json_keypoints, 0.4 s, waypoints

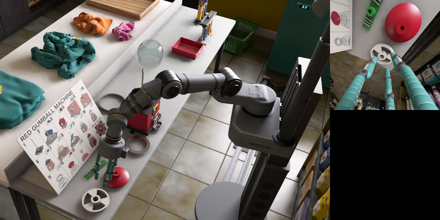R 621 426 107, 10 31 -94, -54 -78 -32, 50. Base. Camera 240 1260 1362, 13 -72 -68, -96 -25 8
{"arm": {"points": [609.0, 388.8, 220.0, 639.8, 453.6, 117.7, 602.5, 399.1, 95.6]}, "base": [0.0, 0.0, 0.000]}

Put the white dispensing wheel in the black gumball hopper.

{"arm": {"points": [617.3, 422.1, 193.9, 643.1, 492.9, 94.3, 620.4, 431.9, 69.4]}, "base": [0.0, -0.1, 0.000]}
